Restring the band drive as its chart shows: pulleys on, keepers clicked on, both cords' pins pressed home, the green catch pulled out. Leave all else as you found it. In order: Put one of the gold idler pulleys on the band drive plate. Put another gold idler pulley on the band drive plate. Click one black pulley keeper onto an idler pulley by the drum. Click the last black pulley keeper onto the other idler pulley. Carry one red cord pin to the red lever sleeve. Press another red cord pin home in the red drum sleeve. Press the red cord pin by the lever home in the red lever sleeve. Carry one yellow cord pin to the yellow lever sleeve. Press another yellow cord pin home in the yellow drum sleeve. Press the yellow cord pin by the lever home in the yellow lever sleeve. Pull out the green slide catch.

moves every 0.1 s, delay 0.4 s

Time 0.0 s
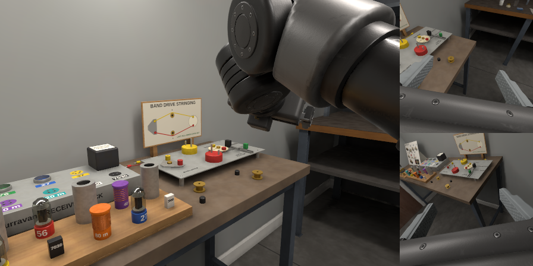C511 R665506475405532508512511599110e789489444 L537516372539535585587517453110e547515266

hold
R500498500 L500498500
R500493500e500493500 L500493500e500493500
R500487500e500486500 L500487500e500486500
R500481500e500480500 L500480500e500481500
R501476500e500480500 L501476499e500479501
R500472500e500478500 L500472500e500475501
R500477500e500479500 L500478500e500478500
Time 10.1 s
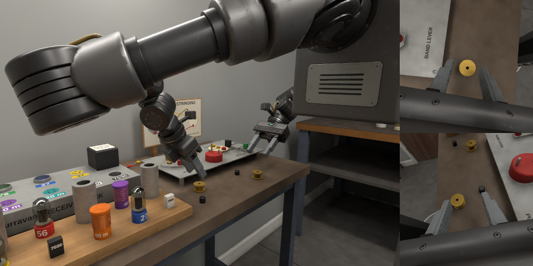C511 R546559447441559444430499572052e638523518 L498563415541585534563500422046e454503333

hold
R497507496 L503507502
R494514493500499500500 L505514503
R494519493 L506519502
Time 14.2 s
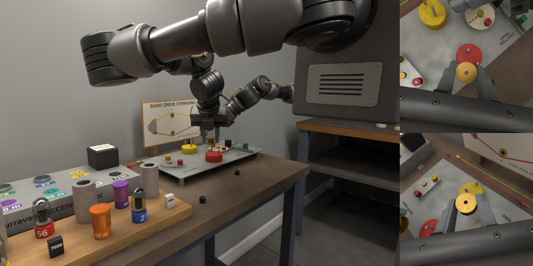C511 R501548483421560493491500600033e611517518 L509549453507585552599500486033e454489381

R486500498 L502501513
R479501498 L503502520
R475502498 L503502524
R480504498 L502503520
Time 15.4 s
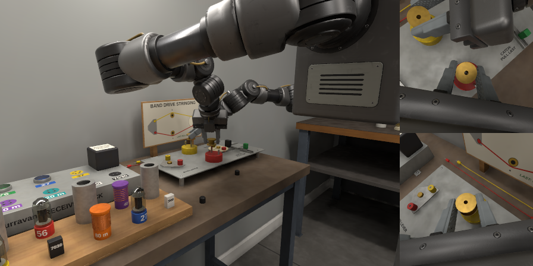C511 R489552482421560493491500600033e602518514 L510553464507585552599500486033e458493389

R500506500 L500506500
R500512500 L500512500
R500515500 L500515500
R500514500 L500514500
R500509500 L500509500
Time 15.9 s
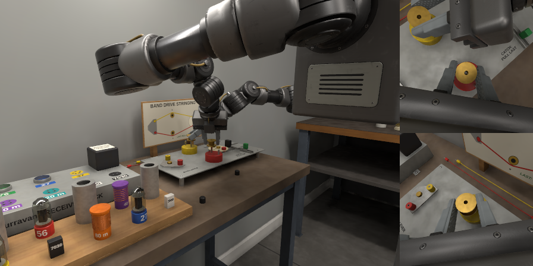C511 R489553482421560493491500600033e602519513 L510554464508585552599500486033e458493388

R500503500500500500511 L500503500500500500511
hold
hold
hold
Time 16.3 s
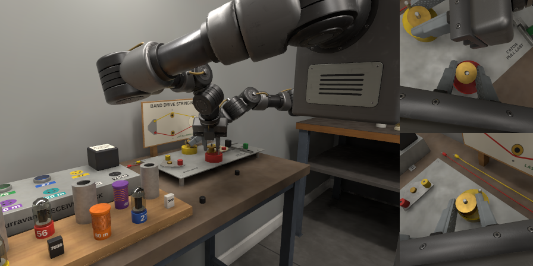C511 R489559482421560493491500600033e603522512 L510560464507585552599500486033e459498387

hold
R500500499
hold
hold
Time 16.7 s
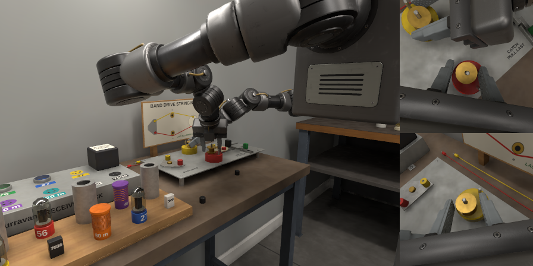C511 R489560482421560493491500600044e603522512 L510560464507585552599500486044e459499387

hold
R504492501 L500493497
R509483503500500500487 L500486495500500500487
R520477508500500499500 L503477491501503500500
R530476514500500498500 L506473487501506499500
R538481520500500498500 L512475485502510499500
R542488524500500497500 L516483485502513499500
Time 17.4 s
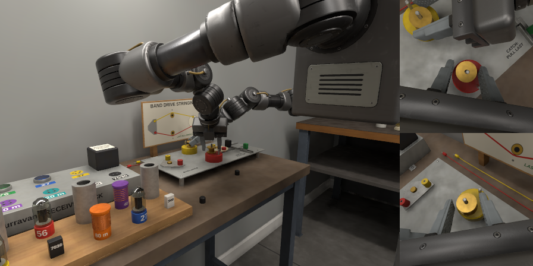C511 R490557482421560493491500600044e604522512 L510558463507585552599500486044e459498387

R543491526500500497500 L519490485503514498500
R543492526500500497500 L519495484503514498500
R543493525500500497500 L518502484503515498500
R543492525500500497500 L516507486503515498500
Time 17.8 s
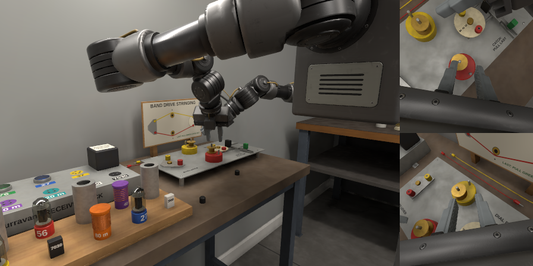C511 R504549489422562493491500600031e612515519 L513548458514584553597500475031e456491384

R543493525 L514513488503514498500
R543493526500500497500 L511517490503514498500
R543492526500500497500 L510520491502515498500
R542492525500499497500 L509520492503514498500
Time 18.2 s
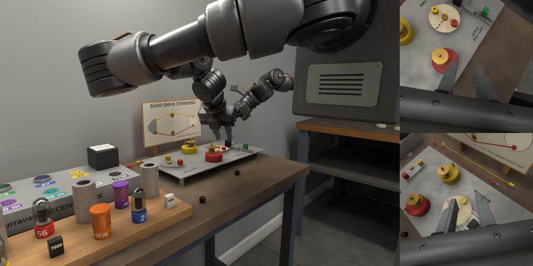C511 R522545500425565494492500600031e630509526 L521547451527581552589499454031e454494378

R541493524501499497500 L509521492503514498500
R538493522501500498500 L508521493503514498500
R529495517500500498500 L506517495502511499500e502508494
R520497512 L504513496502507499500
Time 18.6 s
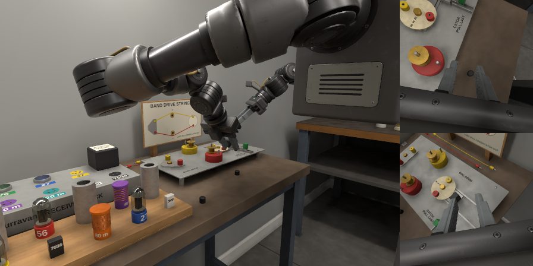C511 R539542509427568494492500600031e649501528 L525554447539579548579499438031e455502371

R510498507 L501507498501504500500
hold
hold
hold
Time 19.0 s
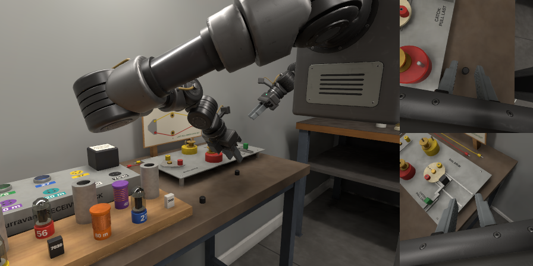C511 R556539519429571494491500600031e665494526 L529563444550575542565500424031e456509366

L503507502
L506514503
L506518502
L504518502
L503514501
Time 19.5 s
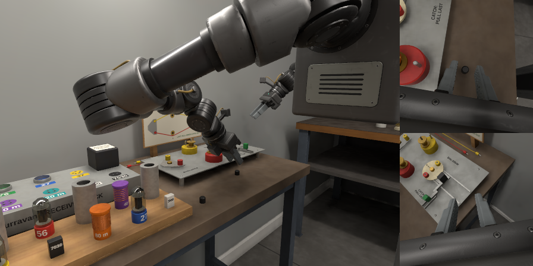C511 R557539520430571494491500600031e668493526 L529564444551575542563500422031e457509366

L502509501
hold
L500501500
hold
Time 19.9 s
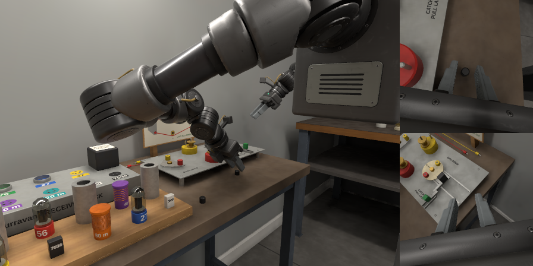C511 R557539520430571494491500600031e668493526 L531571445551575541563500422031e459514367

L500500500500500500469
hold
hold
hold
hold
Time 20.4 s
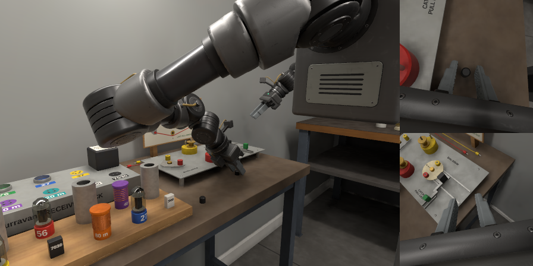C511 R557539520430571494491500600031e668493526 L532573445551575542563500422031e460516367

hold
hold
hold
L499489500
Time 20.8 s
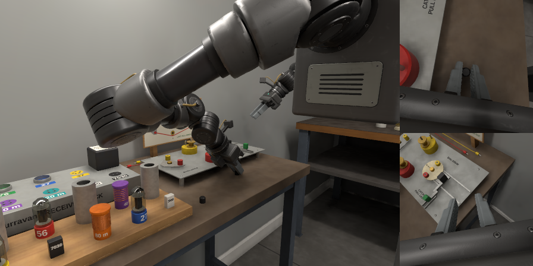C511 R557539520430571494491500600031e668493526 L532573445551575542563500422015e460516367

L497477501500499500500
L493464503500498500500
L488455506500496500500
L478454511499495500500
L470462516499494500500
L461476520500494500500
L457490522500494500500
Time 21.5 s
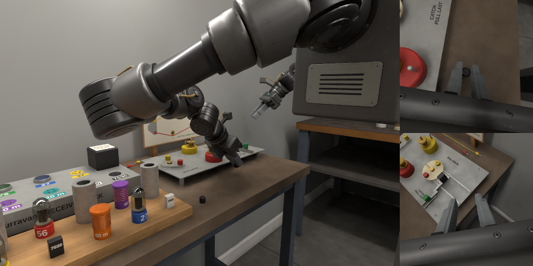C511 R557539520430571494491500600031e668493526 L530565446550575543564500423015e458511368

L463499518500496500500
L475501513500497500500
L488500507
hold
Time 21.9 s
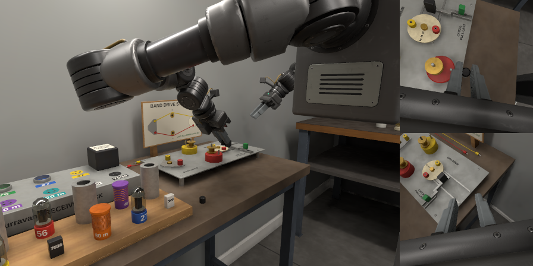C511 R557539520429571494491500600031e668493526 L518549452547576546570500429015e453498369

L500500500
hold
L501500500
L505500505
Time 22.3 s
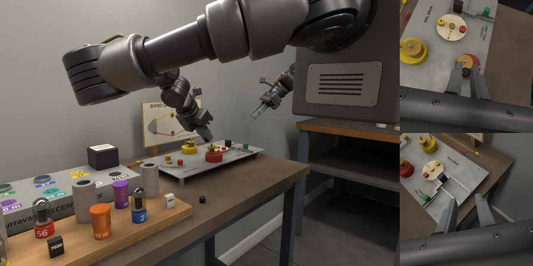C511 R557539520430571494491500600031e668493526 L507548458545575548574499432015e452496368

L510501511
L511504512
L509506510
L505509505
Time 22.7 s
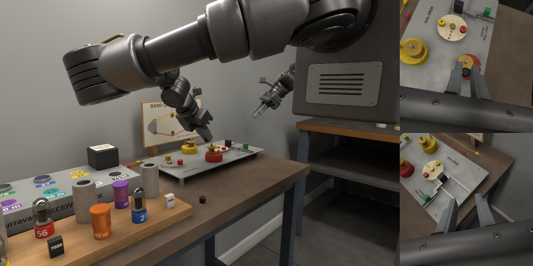C511 R557539520430571494491500600031e668493526 L507548459545575548574500432015e452497368

L502511501
L500508499
hold
L500500500
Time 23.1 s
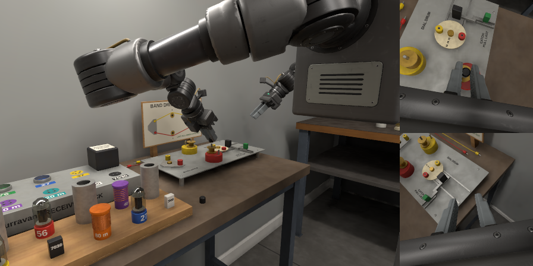C511 R557539520430571494491500600031e668493526 L511550463545576548574500432015e454498374

hold
L500500500
L500503500
L500507499
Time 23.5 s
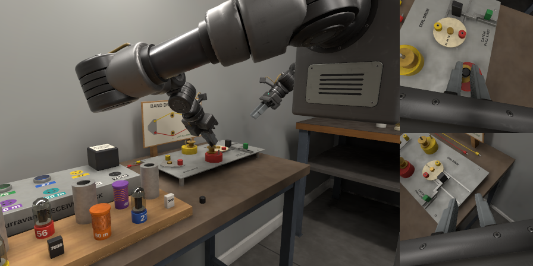C511 R557539520430571494491500600031e668493526 L511553463545575548574500432015e455500374

L499509499
L499513498
L499516498e501504499
L499519498
L499519498
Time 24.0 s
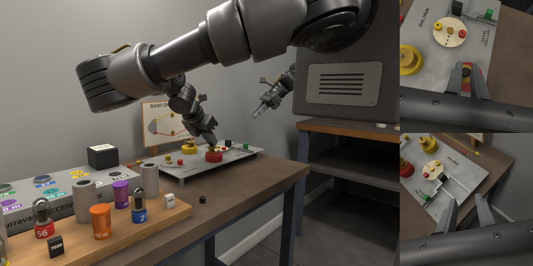C511 R557539520430571494491500600031e668493526 L511554463545575549574500432015e455501374

hold
hold
hold
L499508499
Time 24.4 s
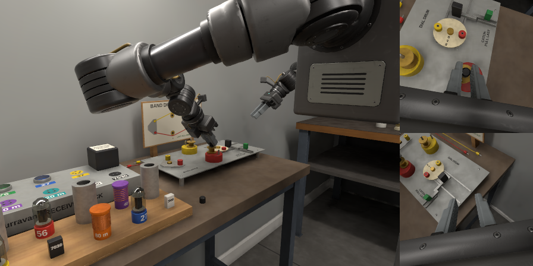C511 R558539520429571494491500600031e668493526 L511554463545574550574501432015e455501372

L499501499497500501510
L500500499
hold
hold
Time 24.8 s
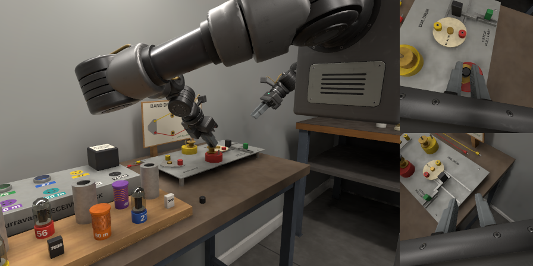C511 R558539520429571494491500600031e668493526 L511555463545574550574501432014e455501372

R500500497 L500498499
R496503490500499500500 L498494499
R490505480500498500500e489504503 L495489496500499500500
R485507469500497500500 L488484491500497500500
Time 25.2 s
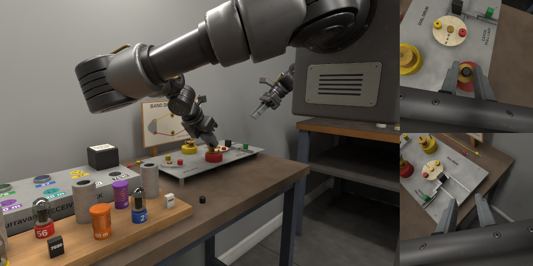C511 R557539520430571494491500600031e667493526 L511555463545575548574499432024e455501373

R482507459500496501500 L481482485501495500506
R480508454500495501500 L475484481501492500500
R479509452500495501500 L470489478501490499500
R479510451499495500500 L467493478501489499500
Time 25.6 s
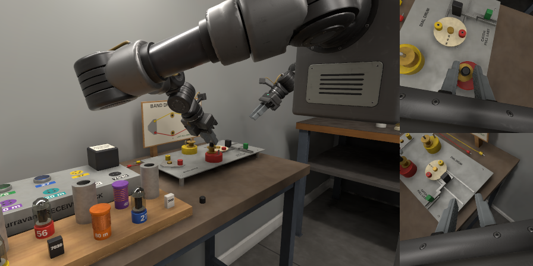C511 R556540517430571493490500600031e665494527 L511553463545575548574500432024e454499373

R478510451499495500500 L466495477501488499500
R478510452500495501500 L467495478501488500500
R479510451500495501500 L467495478501488500500
R479509450500495501500e454517491 L466494477502487499500
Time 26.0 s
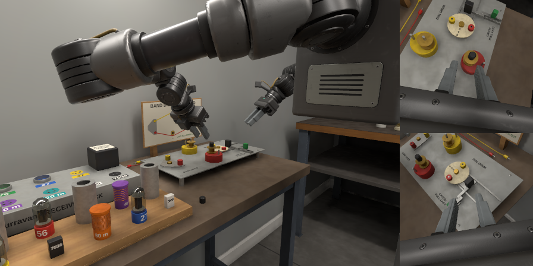C511 R547543497429570488483500599031e653501528 L500545455539574554581500441030e451495360

R479509451500495501500 L466494477502487499500
R479509451500495501500 L466495477501488499500
R479510451499494500500 L467495478501488500500
R479510451499494500500 L469495479501489500500
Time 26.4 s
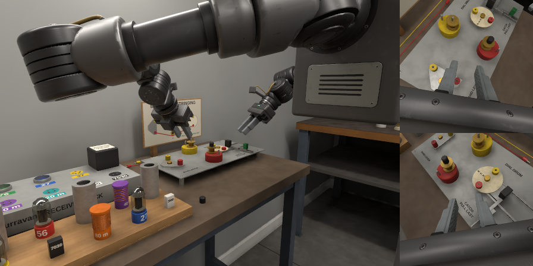C511 R537548476430569482476500597031e635510526 L485543446529573561590500457030e450493343

R479510452500495501500 L473496482501491500500
R479510452500495501500 L480497487501493500500
R479509451500495501500 L487498491501495500500
R479509451500495501500 L493499495500497500500
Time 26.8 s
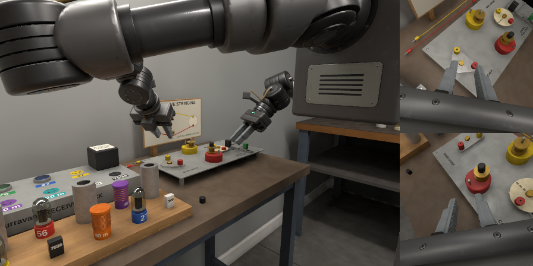C511 R528552455431568476468501595031e615517519 L471541436518572568597500474030e451489327

R479509452500495501500
R479510452499495501500
R479509452499495501500
R482509455500495501500
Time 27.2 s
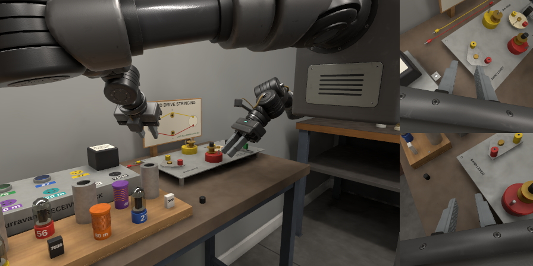C511 R519556434432568471461500592031e598525507 L462539430510570570599500485030e453487319

R483508459500496501500
R486506468500497501500
R490504476500497501500
R495502487
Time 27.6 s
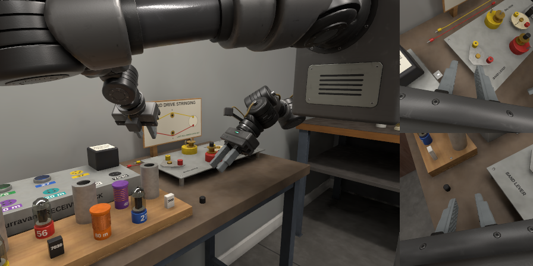C511 R509561413434567466454500589031e586532491 L461539429510571570599500486030e454487319

hold
hold
hold
hold
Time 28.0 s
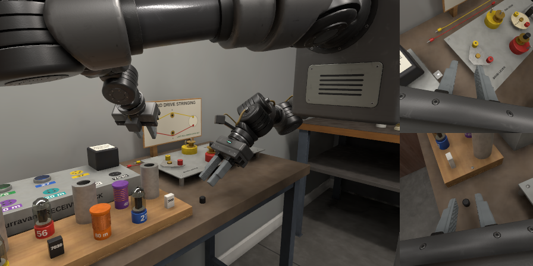C511 R503564398435566462449499586031e579534480 L461539429510571570599500486030e454487319

hold
R497508498
R494515496
R495518496
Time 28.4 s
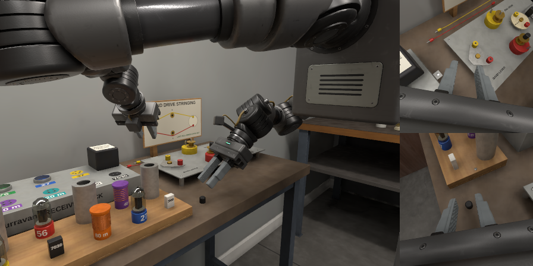C511 R502564397435566462449499586031e579535479 L461539429510571570599500486030e454487319

R496517498
R498514499
R500510499499500500500
hold
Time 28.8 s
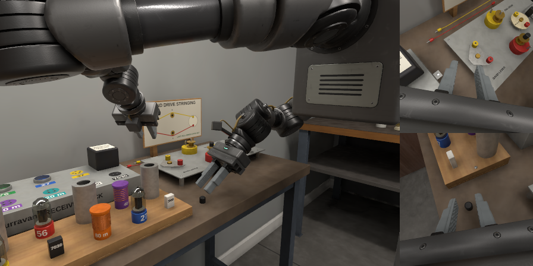C511 R501568396435566462449499586031e579536478 L461539429510571570599500486030e454487319

R500501500
hold
R500500500500500500469
hold
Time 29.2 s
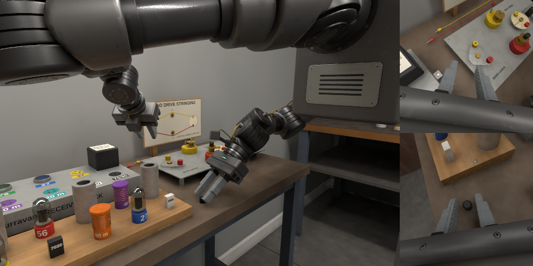C511 R500573396435566462449500586031e581538477 L461539429510571570599500486030e454487319

hold
hold
hold
hold
hold
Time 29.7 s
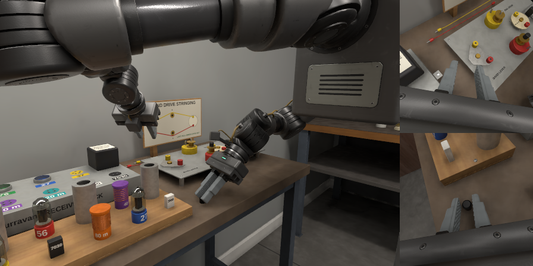C511 R500573396435566462449500586015e581538477 L461539429510571570599500486030e454487319

hold
R500491502
R500481507
R499475520
R498475534
R498476543
R498479546
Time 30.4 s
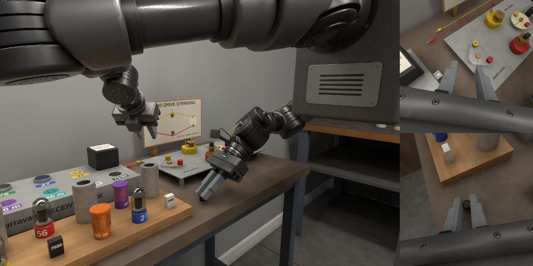C511 R500571396435566461449500586015e581537477 L461539429510571570599500486030e454487319

R497481547
R497481548
R498483548
R498485549
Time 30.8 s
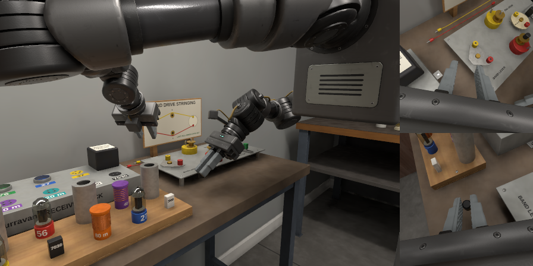C511 R499561409435566462449500586015e580530487 L461539429510571570599500486030e454487319

R497488550
R497489551
R497492550
R497495550
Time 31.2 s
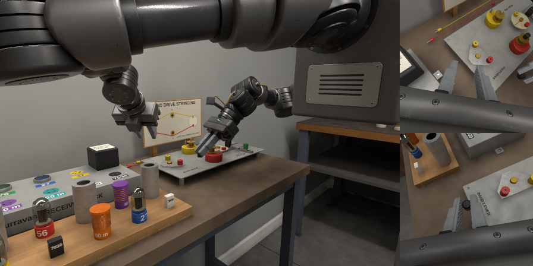C511 R498553432435566461449500586015e585521501 L461539429510571570599500486030e454487319

R497497551
R497499551
R497500550
R498500546
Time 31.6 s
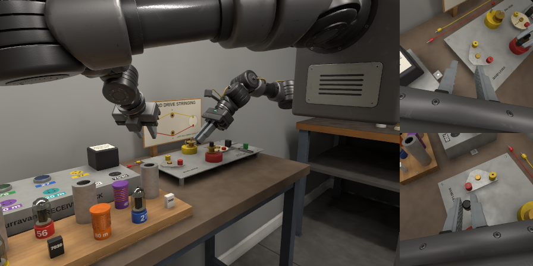C511 R497548454435566461449500586015e593514511 L461539429510571570599500486030e454487319

R499500536
R499500524
R499500512
hold
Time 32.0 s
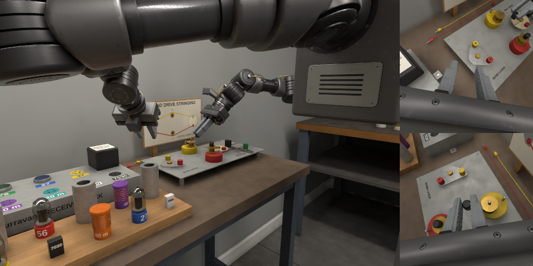C511 R496548476435566461449500586015e599509518 L461539429510571570599500486030e454487319

hold
hold
R494501496
R487502493
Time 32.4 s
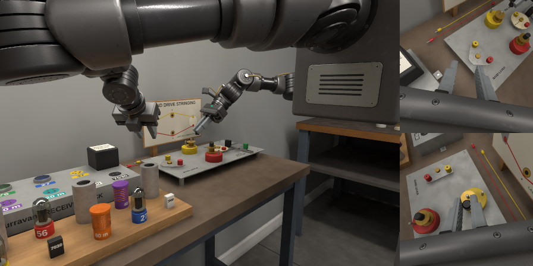C511 R495548485435566461449500586015e601506520 L461539429510571570599500486030e454487319

R485504492
R488506493
R494509495
R499511499
R501507500500500500500
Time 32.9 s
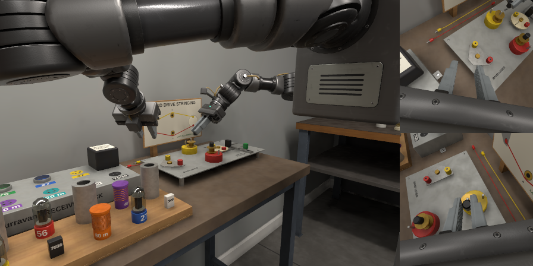C511 R493548483435566461449500586015e598506518 L461539429510571570599500486030e454487319

hold
R500502500
hold
hold
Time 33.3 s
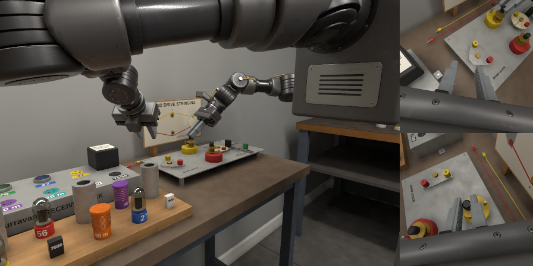C511 R489551481435566461449500586015e595508516 L461539429510571570599500486030e454487319

hold
hold
R500499500
hold
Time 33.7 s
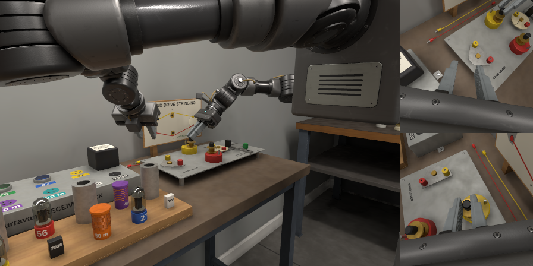C511 R489553481436566462449500586015e595508516 L461539429510571570599500486030e454487319

hold
hold
R501504500
R501507501
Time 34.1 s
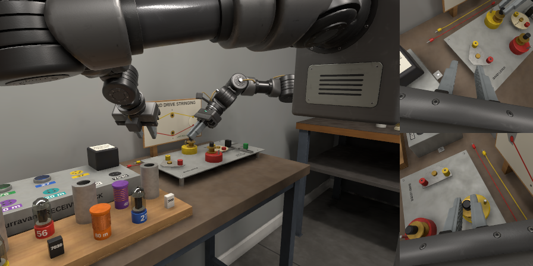C511 R489553481436566462449500586015e595508516 L461539429510571570599500486030e454487319

R502509501
R502512501
R502515501
R503518501
R503518501
